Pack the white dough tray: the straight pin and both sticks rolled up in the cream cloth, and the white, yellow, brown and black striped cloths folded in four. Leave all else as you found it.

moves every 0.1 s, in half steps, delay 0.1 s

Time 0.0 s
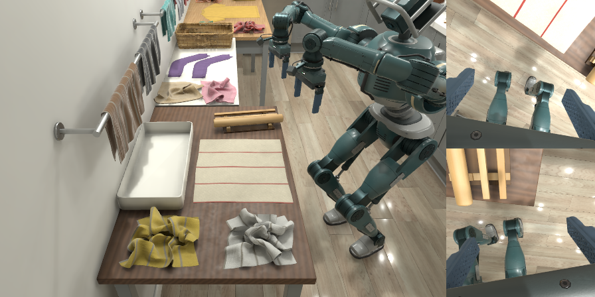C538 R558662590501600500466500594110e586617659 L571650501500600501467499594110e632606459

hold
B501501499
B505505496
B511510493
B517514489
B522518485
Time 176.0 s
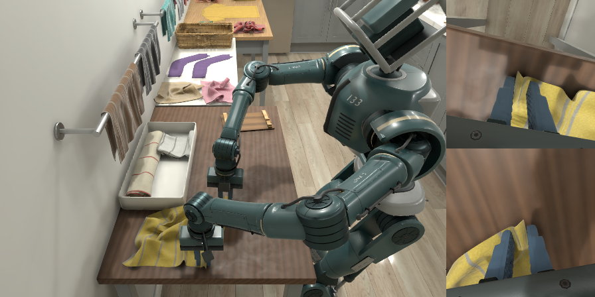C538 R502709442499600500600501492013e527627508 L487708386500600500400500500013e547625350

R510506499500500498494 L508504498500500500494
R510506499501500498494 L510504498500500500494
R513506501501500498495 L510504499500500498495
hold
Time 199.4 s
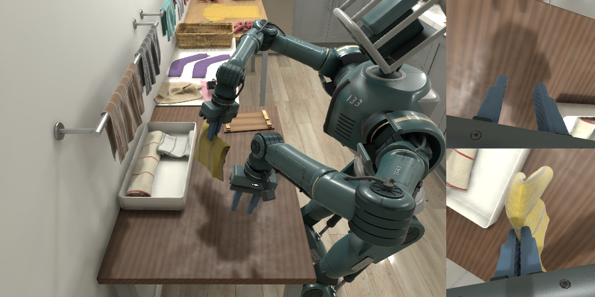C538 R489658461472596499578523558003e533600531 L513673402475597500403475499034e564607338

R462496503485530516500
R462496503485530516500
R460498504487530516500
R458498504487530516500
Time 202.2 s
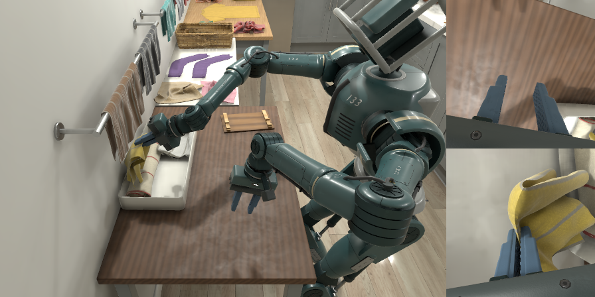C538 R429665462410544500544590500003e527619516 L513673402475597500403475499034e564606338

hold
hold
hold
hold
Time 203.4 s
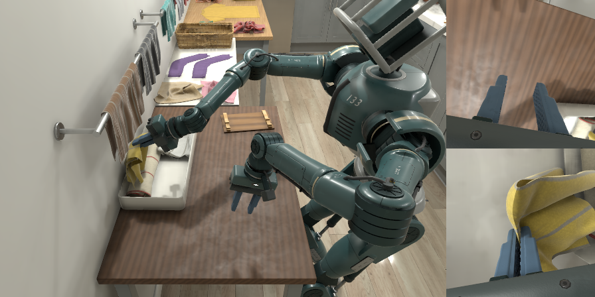C538 R429665462409542500542591500003e527620516 L513673402475597500403475499034e564606338

hold
hold
hold
hold
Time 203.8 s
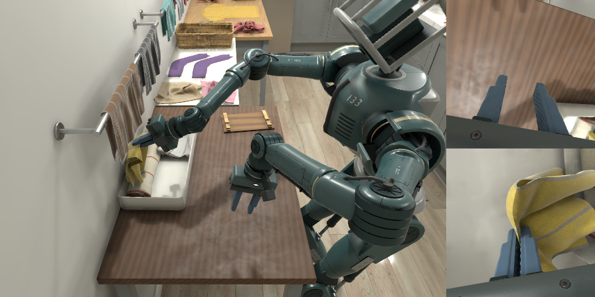C538 R429665462409542500542591500003e527620516 L513673402475597500403475499034e564606338

hold
R506510500500498498500e500492500
R513520501500498494500e498496500
R525528500499500488500
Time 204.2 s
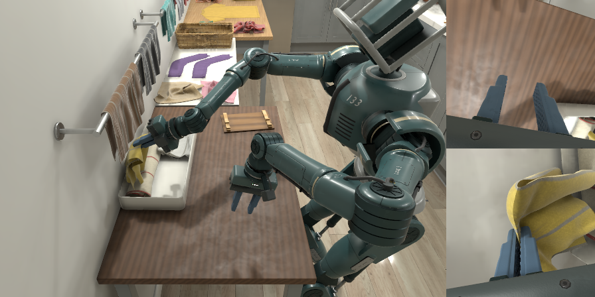C538 R430667462410544499544590501003e527619516 L513674402475597500403475500034e564607338

R535534499500502484500
R541530500500500484500
R544524501500500484500
R544526501500500484500
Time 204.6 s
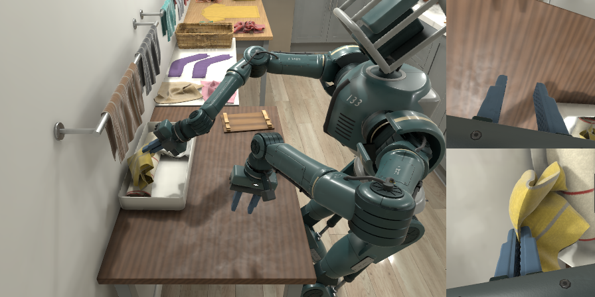C538 R438673462416554499554584500003e528618520 L513673402475597500403475499034e564606338

R541530500500500484500
R539534498500500485500
R535538499500500485500
R529542501500500485500
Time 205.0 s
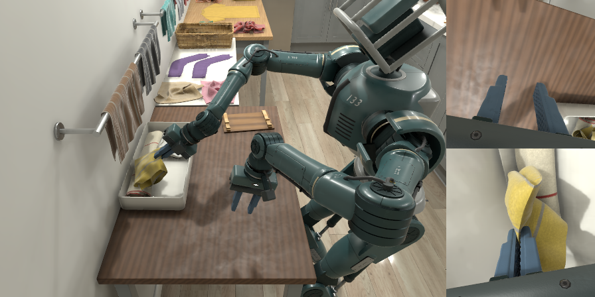C538 R447681462423563499563577501003e528619522 L513673402475597500403475499034e564606338

R529544501500500485500
R529544499499500488500
R527542499499500488500
R525542500501500487500
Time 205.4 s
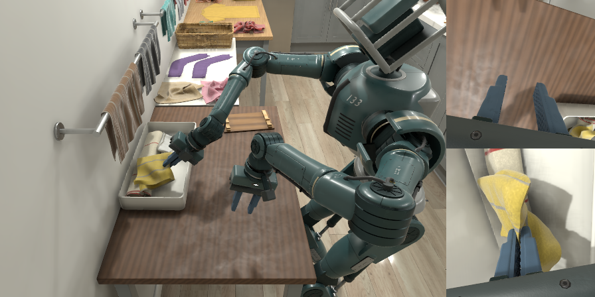C538 R453690463429570499570571500003e527622523 L513673402475597500403475499034e564606338

R525542500501500487500
R520534499499500490500
R515522500500500494500
R508510500499500496500
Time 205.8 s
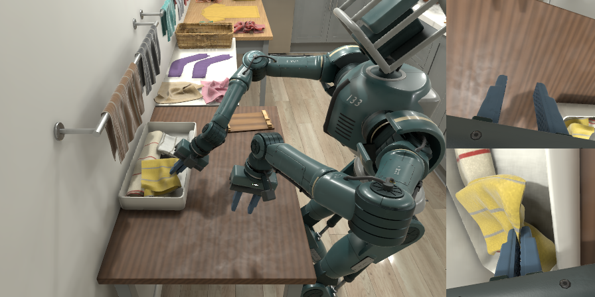C538 R457697463434575500575566501003e527625523 L513673402475597500403475499034e564606338

hold
hold
hold
hold
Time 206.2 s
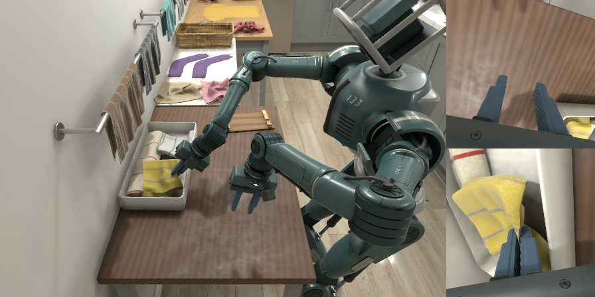C538 R457697463435576499576565500003e527625523 L513673402475597500403475499034e564606338

hold
R496494499500500500513
R492490500500500500525
R490488501
R492490500
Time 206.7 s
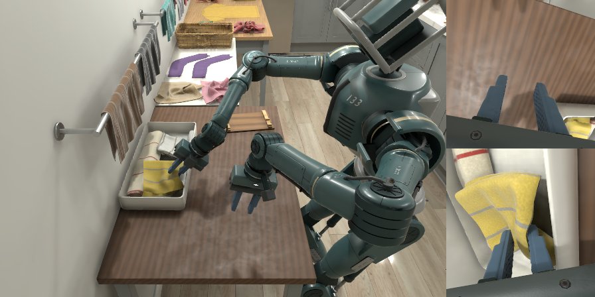C538 R456696463435576499576565500028e527624523 L513673402475597500403475499034e564606338

R496492499
R502492500
R508486500
R513476501e501476506
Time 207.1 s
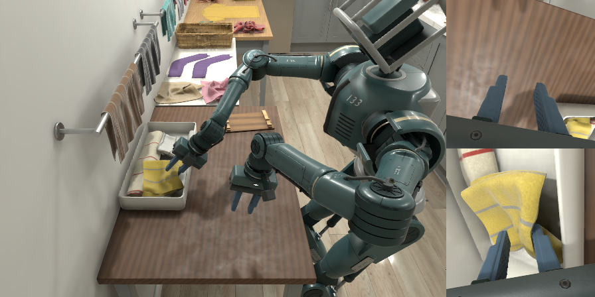C538 R456693463435576499576565500028e527623523 L513673402475597500403475499034e564606338

R519464501
R525456502500500500504
R532454502
R534456504500500500508
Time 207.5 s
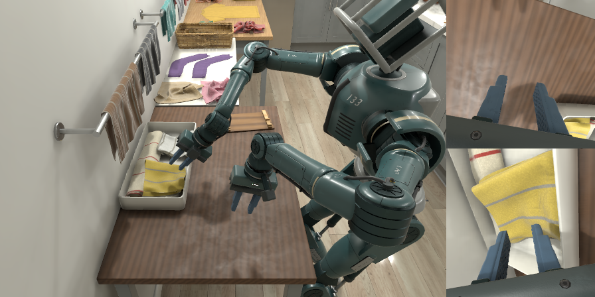C538 R461685463435576499576565500032e528616527 L513674402475597500403475499034e564606338

R535458508
R535460510500500500504
R537462515
R539464517502500500503
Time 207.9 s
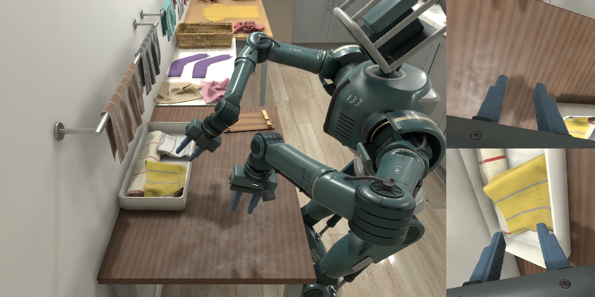C538 R469676465434575499575566500040e531610533 L513674402475597500403475499034e564606338

R538468521
R538472521
R531480517
R521486511
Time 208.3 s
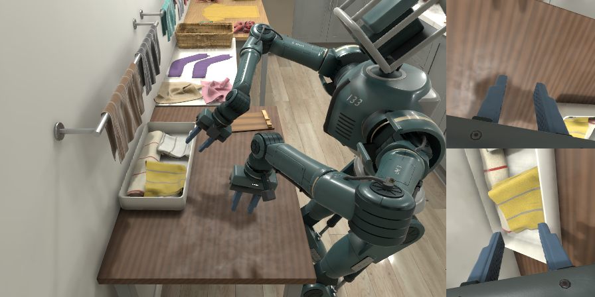C538 R477670469434575500575566501043e534605539 L513673402475597500403475500034e564606338

R510494506
hold
hold
hold
R500496500e501490498 L500496500
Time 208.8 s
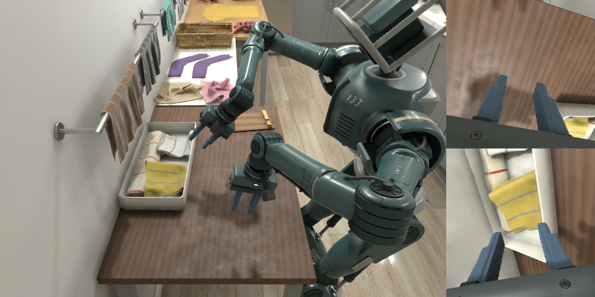C538 R478669470435576500576565501043e534604540 L513673402475597500403475499034e564606338

R500486500e501478498 L500486500e502486500
R500470500e502468500 L500470500e502470500
R500456500e500460502 L500456500e502462500
R500448500e502454501 L500448502e502458500
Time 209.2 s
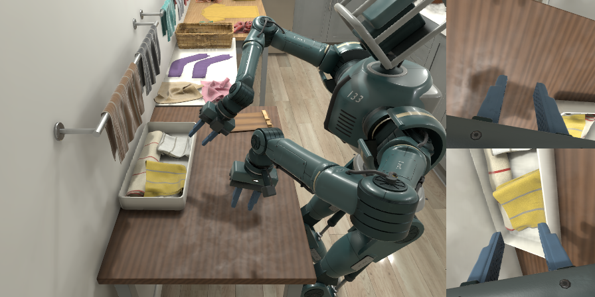C538 R478663470435576500576565501043e535598539 L513667402474597500403474500034e564601338

R500456500e500460502 L500458500e502462500
R500464500e500464500 L500464500e500462500
R500468500e498466500 L500468500e500464500
R500464500e500462500 L500462500e500462500
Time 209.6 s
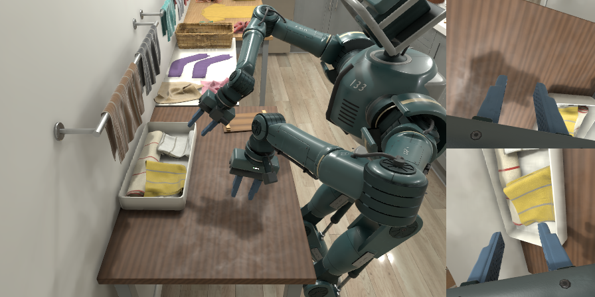C538 R478654470435576500576565501043e535589540 L513659402475597500403475499034e564593338

R502464500e500462500 L500464500e501464498
R500462500e500462500 L500462500e501464498
R500462500e500464500 L500464500e500462500
R500470500e498468500 L500470500e500464500
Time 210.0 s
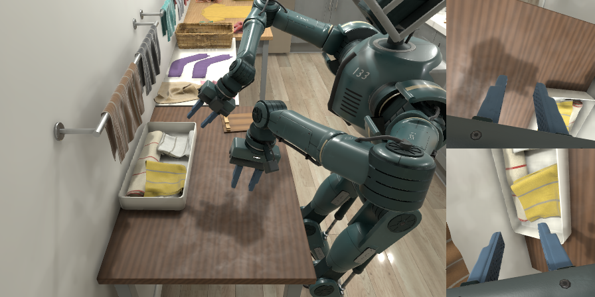C538 R478646470435576500576565501043e535581540 L513650402475597500403475500034e565585338

R500486500e496478499 L500486500e498474499
hold
hold
hold
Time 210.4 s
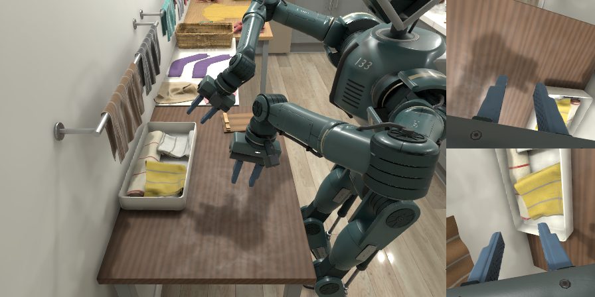C538 R478645470435576500576565501043e534579539 L513649402475597500403475499034e564581338

hold
R498484500 L488480503501500504500
R496468501 L475462506500500508504
R491452504 L461444510501500510500
